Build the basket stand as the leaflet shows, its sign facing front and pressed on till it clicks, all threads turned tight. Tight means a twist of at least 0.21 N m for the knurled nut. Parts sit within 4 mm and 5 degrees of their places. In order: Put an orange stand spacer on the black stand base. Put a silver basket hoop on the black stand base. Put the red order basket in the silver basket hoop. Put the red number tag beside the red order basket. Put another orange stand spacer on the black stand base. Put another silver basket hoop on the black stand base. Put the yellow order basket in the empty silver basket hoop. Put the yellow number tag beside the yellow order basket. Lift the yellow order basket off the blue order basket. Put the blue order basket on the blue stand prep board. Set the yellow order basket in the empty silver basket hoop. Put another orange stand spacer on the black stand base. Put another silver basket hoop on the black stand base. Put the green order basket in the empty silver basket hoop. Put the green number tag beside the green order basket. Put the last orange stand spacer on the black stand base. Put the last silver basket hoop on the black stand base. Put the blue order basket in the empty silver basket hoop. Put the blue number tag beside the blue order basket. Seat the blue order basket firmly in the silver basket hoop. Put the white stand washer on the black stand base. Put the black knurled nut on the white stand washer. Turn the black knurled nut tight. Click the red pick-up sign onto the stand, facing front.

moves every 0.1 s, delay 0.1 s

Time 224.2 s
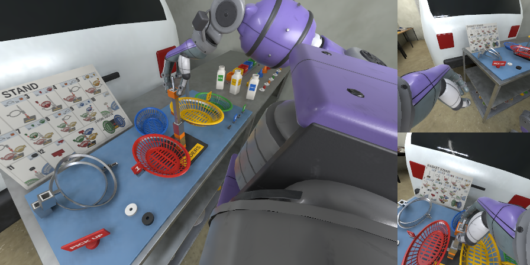C544 R478554348479595475423499564022t515527624i524563626m506564625r490543556e575533324 L415580169533587537575500433015t515468625i524439625m507438625r490460566e480522102 E431544

R500543500e506504493
R500539500e505503495
R501530499e502502497
R500519500e500501499
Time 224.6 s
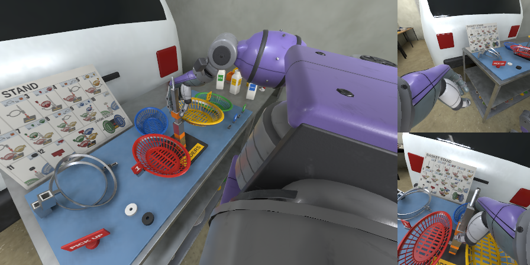C544 R478572348479594475423499563022t515527624i524563626m506564625r490543556e578535321 L415580169533587537575500433015t515468625i524439625m507438625r490460566e480522102 E431544

R500511500
R500504500
hold
hold
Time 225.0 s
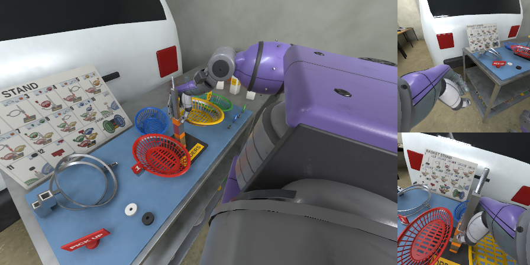C544 R478577348478594475423499563022t515527624i524563626m506564625r490543556e578535320 L415580169533587537575500433015t515468625i524439625m507438625r490460566e480522102 E431544

hold
Rt501510497i499494498m500496498
Rt499500500i500499500m500499500
Rt500499500i500501500m500501500
Rt500499500i500502500m500502500
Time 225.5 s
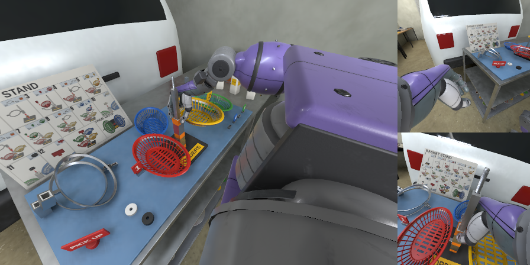C544 R478577348478594475423499564022t515527624i523564626m507564625r490543556e578535320 L415580169533587537575500433015t515468625i524439625m507438625r490460566e480522102 E431544

Rt500498500i500503500m500502500
Rt500498500i500503500m500503500
Rt500494500i500507500m500506500r500498504
Rt500497500r500499505
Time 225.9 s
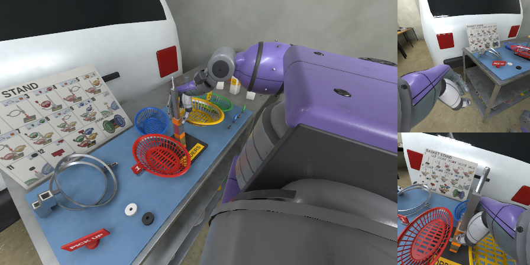C544 R478578348478594475423499564028t515524624i524567626m507567625r490543556e578535320 L415580169533587537575500433015t515468625i524439625m507438625r490460566e480522102 E431544

Rr500499505
Rr500499505
Rr500499505
Rr500499504
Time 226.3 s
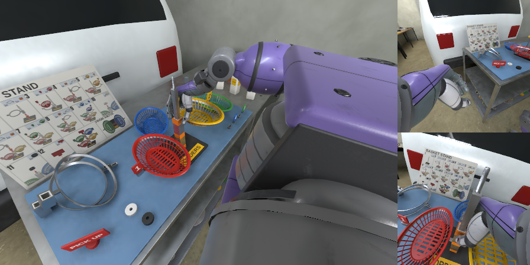C544 R478578348478594475423499564037t515521624i524573626m507572625r490541562e578535320 L415580169533587537575500433015t515468625i524439625m507438625r490460566e480522102 E431544

hold
hold
R502493502
R505486506
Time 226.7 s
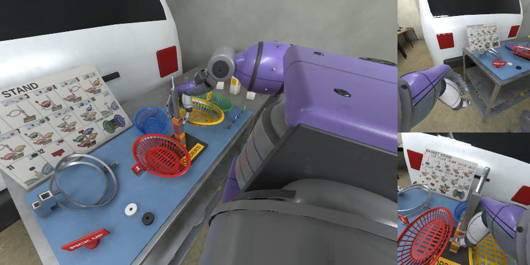C544 R478577348478594475423499563037t515521624i524573626m507572625r490540566e578535320 L415580169533587537575500433015t515468625i524439625m507438625r490460566e480522102 E431544

R509477509
R511469511e500501499
R513462512e500502500 Le500497500
R513458512500500501500e498500501
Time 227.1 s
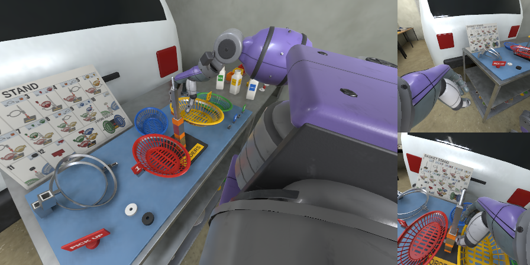C544 R482566353478594476423499564037t515521624i524573626m507572625r490540566e579535319 L415580169533587537575500433015t515468625i524439625m507438625r490460566e480522102 E431544

R513456509500499501500e497499503 Le500498500
R512454506500498502500e495496505
R508455500500497502500e493496508 Le500503500
R503460493500495501500e491496510
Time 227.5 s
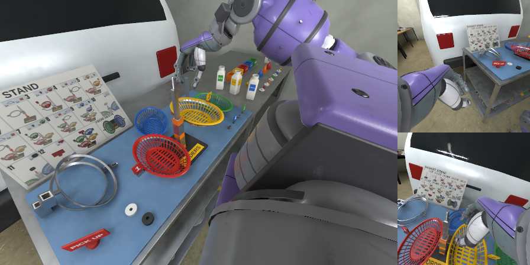C544 R488546356476594475422497562037t515521624i524573626m507572625r490540566e578534321 L415580169533587537575500433015t515468625i524439625m507438625r490460566e480521102 E431544

R499463485501492501500e490496511
R495466477501490501500e488496512
R490471469501488501500
R486475463500486501500
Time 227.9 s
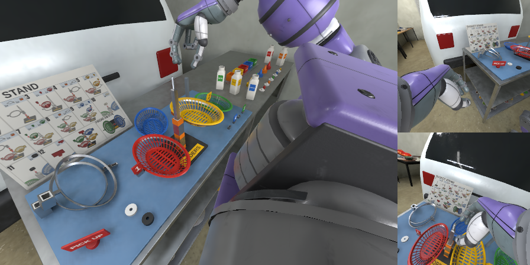C544 R487530348478594474415494552037t515521624i524573626m507572625r490540566e574532325 L415580169533587537575500433015t515468625i524439625m507438625r490460566e480521102 E431544

R484480461500484500500
R484486464500483499500
R486495470499483498500
R489503477498483496500
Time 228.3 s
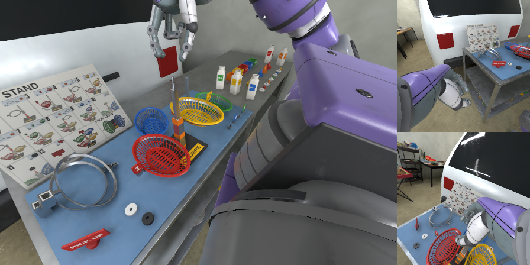C544 R480522332485594470405494530037t515521624i524573626m507572625r490540566e566529332 L415580169533587537575500433015t515468625i524439625m507438625r490460566e480522102 E431544

R493506484498486496500
R495506491498490497500
R498504496
hold
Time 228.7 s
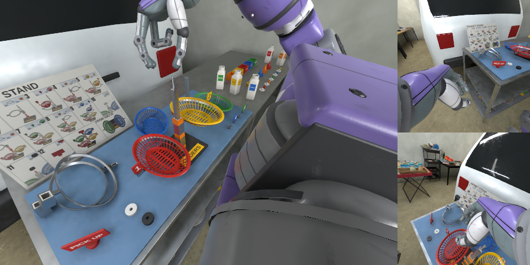C544 R478525326496594466401500512037t515521624i524573626m507572625r490540566e561528336 L415580169533587537575500433015t515468625i524439625m507438625r490460566e480522102 E431544

R500500500
hold
B500500501
B497501510
B491503527
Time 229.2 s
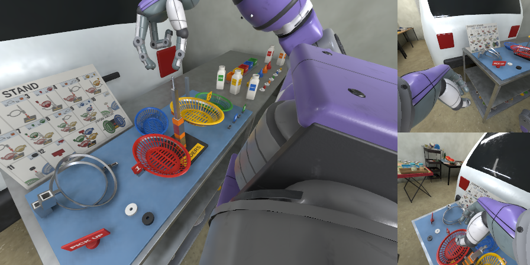C544 R478525325496594466401500512037t515521624i524573626m507572625r490540566e561528336 L415580169533587537575500433015t515468625i524439625m507438625r490460566e480522102 E431544

B486505545
B482507556
B481507560
B482506556
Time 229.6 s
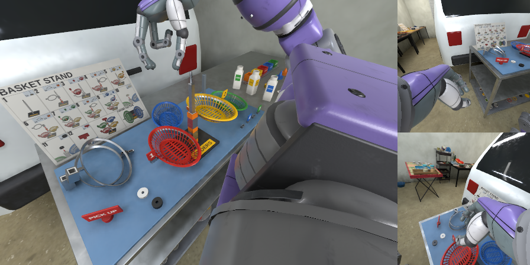C544 R478525325496594466401500512037t515521624i524573626m507572625r490540566e562528336 L415580169533587537575500433015t515468625i524439625m507438625r490460566e477522104 E431544

B486505545
B492503528
hold
hold
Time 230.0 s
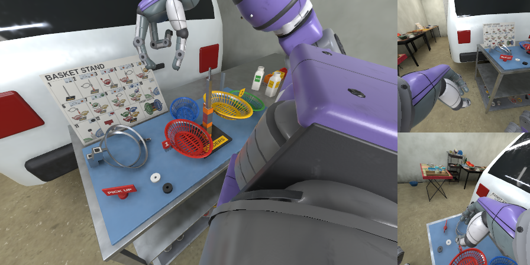C544 R478525325496594466401500512037t515521624i524573626m507572625r490540566e560528336 L415580169533587537575500434015t515468625i524439625m507438625r490460566e479522103 E431544

hold
hold
hold
hold
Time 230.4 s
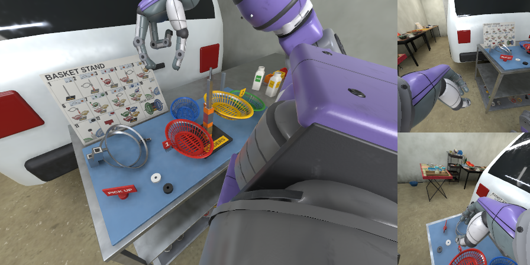C544 R478525325496594466401500512037t515521624i524573626m507572625r490540566e560528336 L415580169533587537575500433015t515468625i524439625m507438625r490460566e480522102 E431544

hold
R497504500499497502500t500497500i500503500m500504500
R493509499499493505500t500494500i500506500m500506500
R489514499498489508500
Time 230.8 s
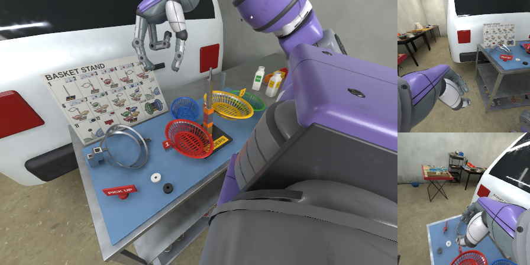C544 R477526325495594465400498509039t515520624i524574626m507574625r490540566e561528336 L415580169533587537575500433015t515468625i524439625m507438625r490460566e480522102 E431544

R486518500498487510500
R484520500498486511500
R484519499497485511500
R484519499497485511500
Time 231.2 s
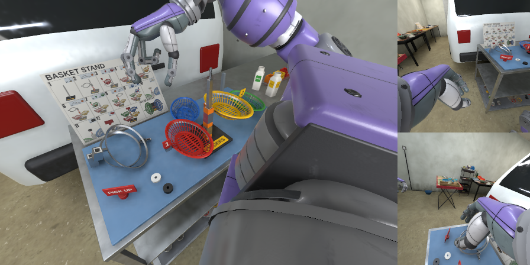C544 R470534325489591461402483489048t515515624i524579626m507578625r490540566e562529335 L415580169533587537575500433015t515468625i524439625m507438625r490460566e480522102 E431544

R484519499499485510500
R484517499500485507500
R483515499501484506500
R483513498503484504500
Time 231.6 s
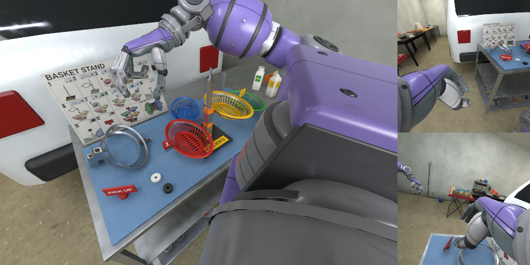C544 R463541324487589456410471467048t515515624i524579626m507578625r490540566e558529337 L415580169533587537575500433015t515468625i524439625m507438625r490460566e480522102 E431544

R484513498504484503500
R484511499505484501500
R484509498507484500500
R483508498508484499500
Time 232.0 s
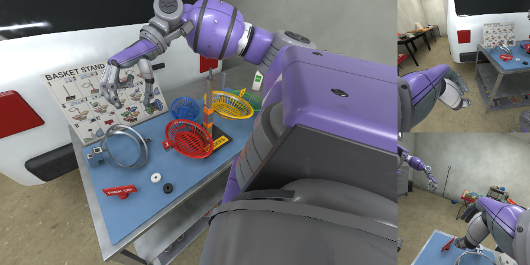C544 R456547324495591459423471444048t515515624i524579626m507578625r490540566e546528343 L415580169533587537575500433015t515468625i524439625m507438625r490460566e480522102 E431544

R483507498509483498500
R483507498509483498500
R484507497509484499500
R485508497509484498500e467494503
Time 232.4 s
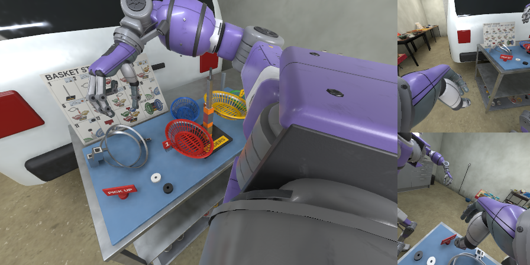C544 R449550323506596471439481423048t515515624i524579626m507578625r490540566e530526347 L415580169533587537575500433015t515468625i524439625m507438625r490460566e480522102 E431544

R484508497509484498500e465493502
R484507498508484498500e466493500
R484508498509483498500
R484507497509483499500
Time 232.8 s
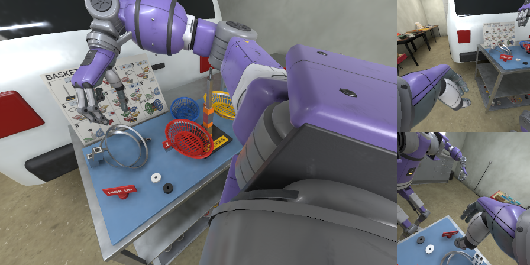C544 R443554323514598486460493408048t515515624i524579626m507578625r490540566e515524348 L415580169533587537575500433015t515468625i524439625m507438625r490460566e480522102 E431544

R484508497509484499500
R484509498508484499500
R484511498508483499500
R484512500507483499500
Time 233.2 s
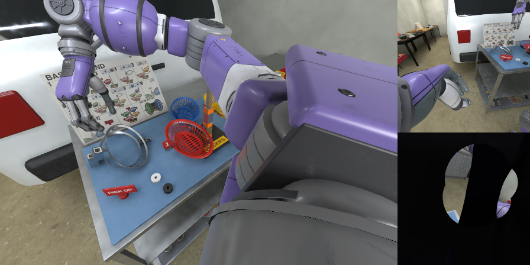C544 R437557323517599501482504402048t515515624i524579626m507578625r490540566e500523345 L415580169533587537575500433015t515468625i524439625m507438625r490460566e480522102 E431544

R483514501507483500500
R482517502506482501500
R482519503505482501500e473500488
R482521505504482501500
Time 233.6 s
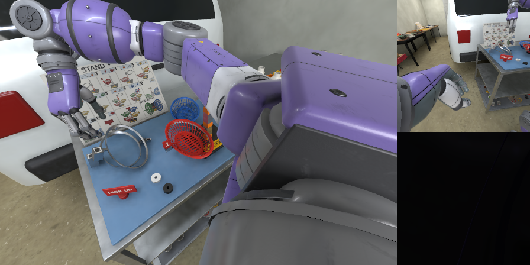C544 R428564324514598516512515402048t515515624i524579626m507578625r490540566e488523341 L415580169533587537575500433015t515468625i524439625m507438625r490460566e480522102 E431544

R481522506503482502500
R481524507503482502500
R480523507503482503500
R481524507503482503500
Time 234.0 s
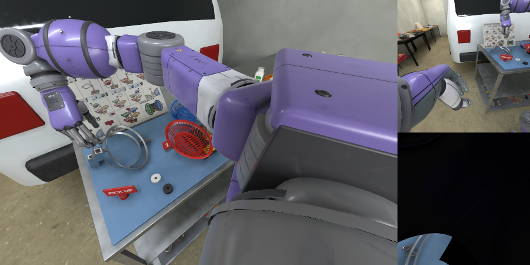C544 R419575327507597523537519409048t515515624i524579626m507578625r490540566e476526335 L415581169533587537575500433015t515468625i524439625m507438625r490460566e480522102 E431544

R482524507503482503500
R485526505502487502500
R489527503501493501500
R494518501
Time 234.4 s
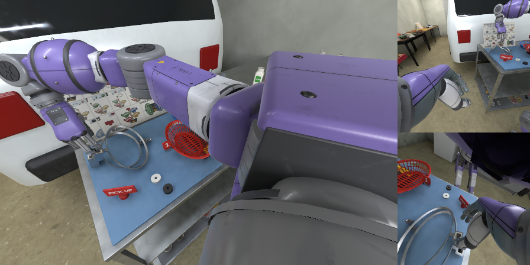C544 R412586330498596526556523420048t515515624i524579626m507578625r490540566e467530329 L415581169533587537575500433015t515468625i524439625m507438625r490460566e480522102 E431544

R497506500
hold
hold
R499504500
R498509501
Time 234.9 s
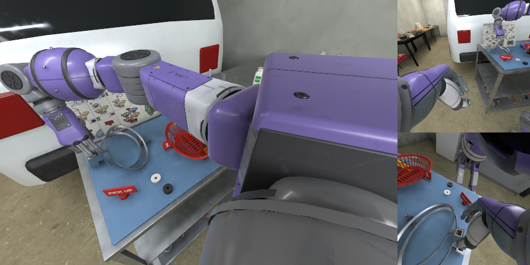C544 R410590330497596527557523421048t515515624i524579626m507578625r490540566e465533327 L415581169533587537575500433015t515468625i524439625m507438625r490460566e480522102 E431544

R497514501501500500500
R496518500
R496517500
R496514500
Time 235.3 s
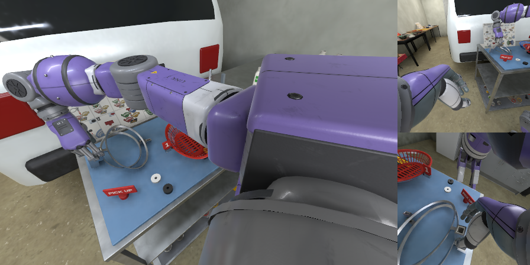C544 R409595330498596528557524421048t515515624i524579626m507578625r490540566e464536325 L415581169533587537575500433015t515468625i524439625m507438625r490460566e480522102 E431544

R497510500
R498506500
R499503500
hold
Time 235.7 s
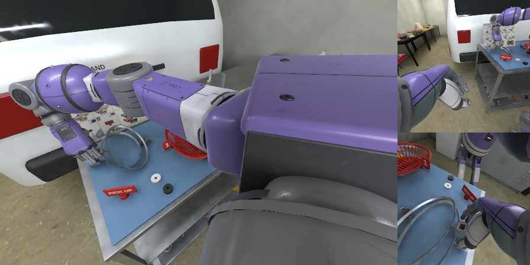C544 R408600330498596528557524421048t515515624i524579626m507578625r490540566e462538323 L415581169533587537575500433015t515468625i524439625m507438625r490460566e480522102 E431544

hold
hold
Rt500506500i500494500m500495500
hold
Ri500494500m500495500
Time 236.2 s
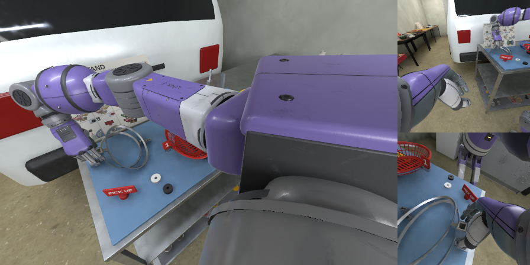C544 R408600330497596528557524421047t515516624i524578626m507578625r490540566e462538323 L415581169533587537575500433015t515468625i524439625m507438625r490460566e480522102 E431544

Rt500504500i500494500m500495500
Rt500504500i500494500m500495500
Ri500493500m500495500
Rt500504500i500493500m500495500
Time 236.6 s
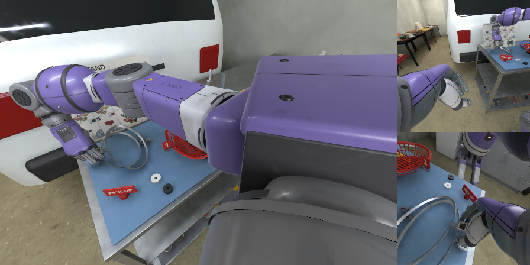C544 R408600330497596528557524421033t515522624i524569626m507570625r490540566e462538323 L415581169533587537575500433015t515468625i524439625m507438625r490460566e480522102 E431544

Rt500504500i500493500m500495500
Rt500504500i500493499m500495500
Rt500499500i500498499m500494500
Rm500494500
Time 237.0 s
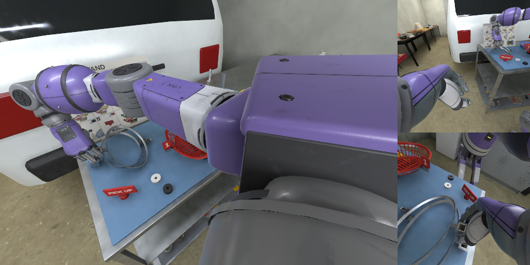C544 R408600330497596528557524421025t515525624i524564626m507565626r490540566e462538323 L415581169533587537575500433015t515468625i524439625m507438625r490460566e480522102 E431544

Rt501507499i499495499m500498499
Rt501518496i499491498m499496497r500500498
Rt502526493i498488497m499493496r500500497
R500498500t502526492i498487495m499491495
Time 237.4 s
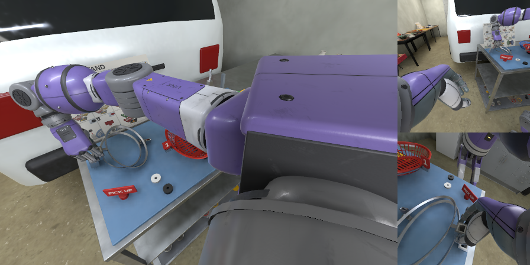C544 R408600330497596528557524421023t515524625i524562626m507563626r490540565e462538323 L415581169533587537575500433015t515468625i524439625m507438625r490460566e480522102 E431544

R500493500i497485495m500489495r500500497
R500487500r500500497
R500480500
R500477500m499490496r500501497
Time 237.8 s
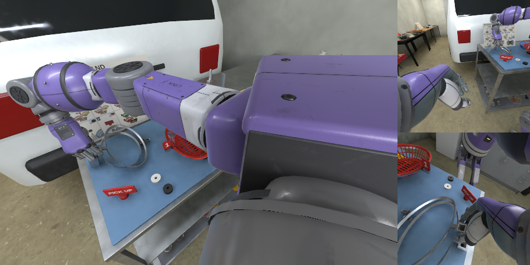C544 R408597330497596528557524421021t515526624i524562626m507562625r490541561e462537323 L415581169533587537575500433015t515468625i524439625m507438625r490460566e480522102 E431544

R500476500
R501479500
R501485500500501500500r500501497
R500491500
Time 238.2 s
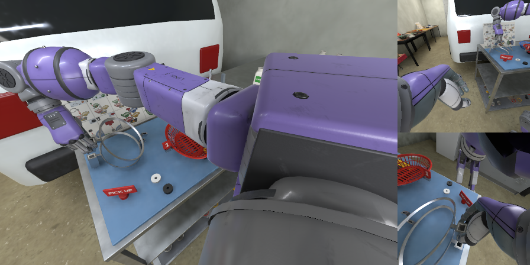C544 R408587330497596528557524421021t514526624i523562626m506562625r490542559e463532324 L415581169533587537575500433015t515468625i524439625m507438625r490460566e480522102 E431544

hold
hold
hold
R502495491500501502500e506494507
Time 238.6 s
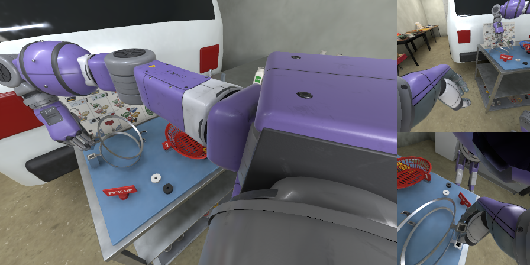C544 R408585330497596528556524421021t514526624i523562626m506562625r490542556e463531325 L415581169533587537575500433015t515468625i524439625m507438625r490460566e480522102 E431544

R504488480500503503500
R508481468500506505500
R510478462499508506500
R510477464499509506500
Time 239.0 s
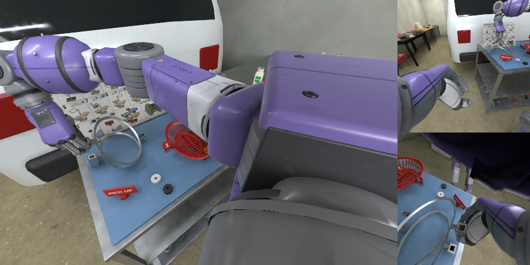C544 R409581322494596528551527418021t514526624i523562626m506562625r490542556e468529329 L415581169533587537575500433015t515468625i524439625m507438625r490460566e480522102 E431544

R510479470499511505500
R509482479498513503500e513492509
R509485487498515501500e512492508
R509489496498516500500
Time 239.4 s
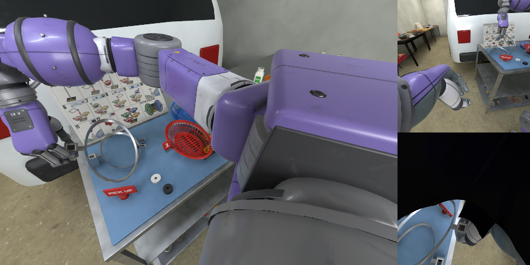C544 R414572309491595529535530411021t514526624i523562626m506563625r490542556e475526334 L415581169533587537575500433015t515468625i524439625m507438625r490460566e480522102 E431544

R509490501498518500500
R509491505498518499500
R509492506498518499500
R509493506497518499500
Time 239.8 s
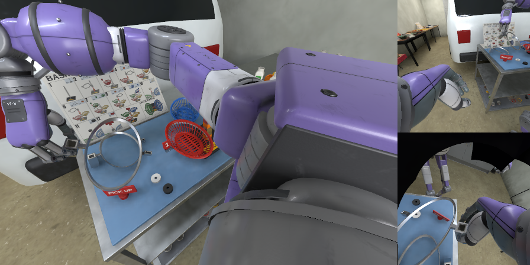C544 R418567309499596528511528404021t514526624i523562626m506563625r490542556e481524338 L415580169533587537575500433015t515468625i524439625m507438625r490460566e480522102 E431544

R509493506497518499500
R509492506498518499500e516494507
R509492506498519499500
R509493506498519499500t504524493m499491497r500501500
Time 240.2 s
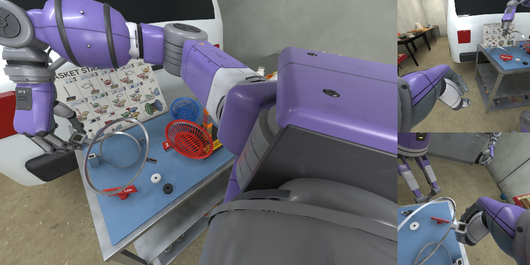C544 R422564311507597523484524404021t514526624i523562626m506563625r490542556e489523341 L415581169533587537575500433015t515468625i524439625m507438625r490460566e480522102 E431544

R509493507498518499500
R509491507498518499500
R509492506498518498500
R509492507498518498500
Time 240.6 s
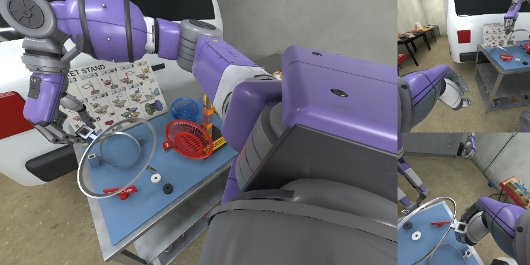C544 R427561314515597518458522412021t515526625i523562626m506562625r490543556e496523344 L415581169533587537575500433015t515468625i524439625m507438625r490460566e480522102 E431544

R509493507499518499500
R509493507499518499500
R509492506498518499500
R509492506498518499500
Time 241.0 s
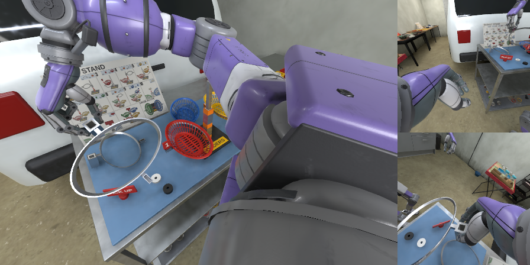C544 R431557316520597510436521427021t515526625i523562626m506562625r490543556e504522346 L415581169533587537575500433015t515468625i524439625m507438625r490460566e480522102 E431544

R510492507498518499500
R510492507498518499500t502524492i498484494e519496501
R509492506498518499500
R509492506498518499500
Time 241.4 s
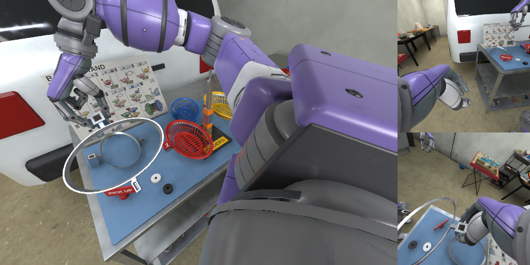C544 R435554319523597501418520447021t515526624i523562626m506562625r490543556e512522347 L415581169533587537575500433015t515468625i524439625m507438625r490460566e480522102 E431544

R510493507498518499500
R510493507498519498500
R510493507498518498500
R510492506498518499500
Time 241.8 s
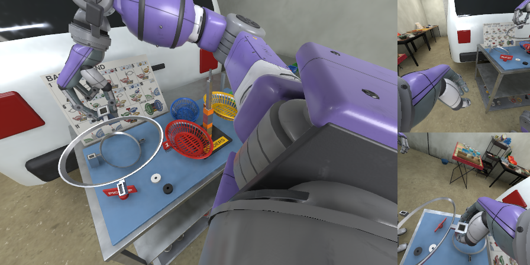C544 R439551321524597492406521471021t514526624i524562626m506563625r490543556e519521347 L415581169533587537575500433015t515468625i524439625m507438625r490460566e480522102 E431544

R510492506499518499500
R510492507499518499500
R510492507498518499500
R511492507498519499500
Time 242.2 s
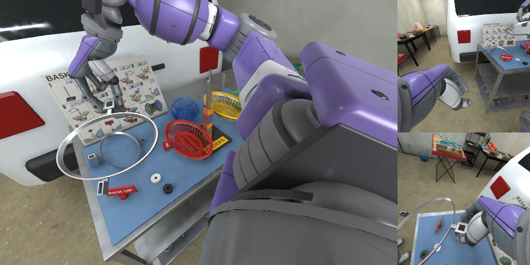C544 R444547324522596483402522497021t514526624i524562626m506563625r490543556e525522347 L415581169533587537575500433015t515468625i524439625m507438625r490460566e480522102 E431544

R511493507498518499500
R512492507498517499500
R515491510498517500500
R520491513497516501500
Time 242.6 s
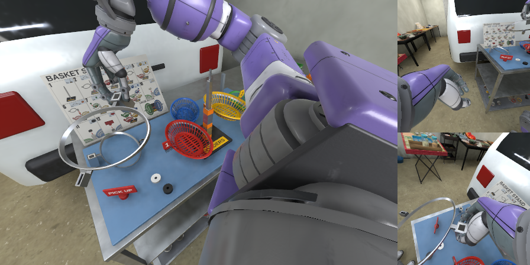C544 R448544327517595475406523524021t514526624i524562626m506563625r490543556e531523347 L415581169533587537575500433015t515468625i524439625m507438625r490460566e480522102 E431544

R523491515497515503500
R527490518497514504500
R532490521497514505500
R536489523496513506500t504524493
